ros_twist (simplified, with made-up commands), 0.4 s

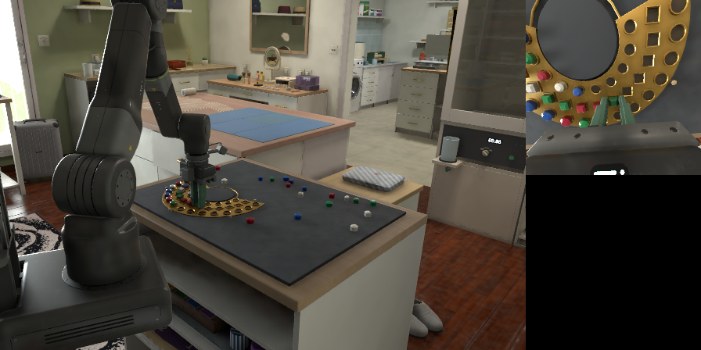R 342 309 31, 0 0 -100, 39 -92 0, 19. Base. Camera 40 -846 533, 38 86 -33, 92 -39 2

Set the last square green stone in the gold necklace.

twist: {linear: {x: 0.077, y: -0.023, z: 0.060}, angular: {x: 0.00, y: -0.02, z: -0.20}}
gripper: {position: 0.028}
cmd_vel: {linear: {x: 0.000, y: 0.000}, angular: {z: 0.000}}
